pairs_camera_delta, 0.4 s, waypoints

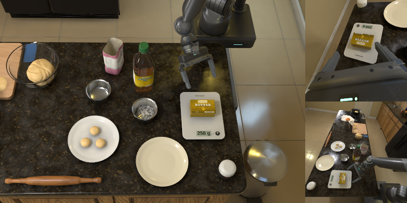R 193 -86 1409, 33 92 22, -88 39 -26, 110. Camera 2213, 3 -50 -86

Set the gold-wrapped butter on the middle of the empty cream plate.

position x=+8 y=+50 z=+22 rotation rx=-6.3 ry=+14.7 rz=+22.1
